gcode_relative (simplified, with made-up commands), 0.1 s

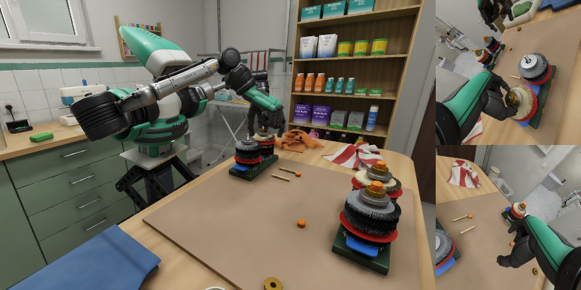R 569 -133 229, -2 8 -100, 97 26 0, 41, tips 15 8 125, 15 85 126, 7 43 74, -10 41 66, -21 39 60. L 483 120 170, 1 0 -100, -65 76 -1, 24, tips 15 -19 125, 15 -74 126, 7 -43 74, -10 -40 66, -21 -39 60. Base. Camera 734 -709 413, -46 82 -35, 88 48 -3

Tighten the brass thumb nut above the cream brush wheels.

T2 G91 G1 X0.0 Y0.0 Z0.0 A0.1 B0.2 C-0.2 S22.9
T2 M100 (thumb) 0.1 -2.2 0.0
T2 M100 (index) 0.0 2.4 0.0
